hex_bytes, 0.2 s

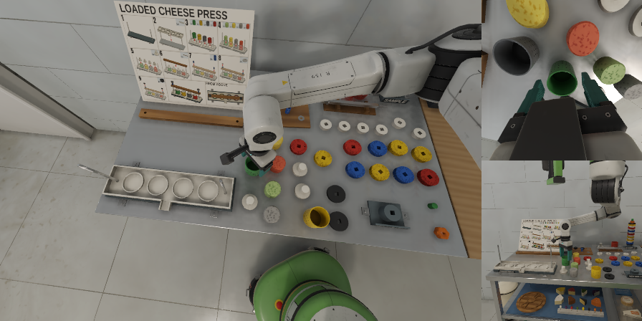R 43 524 198, 0 100 0, 62 0 -78, 76. Base. Head -24 69. Camera 582, 0 93 36, 100 0 0

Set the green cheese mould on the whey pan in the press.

8027FD85380080080070D800800800800800
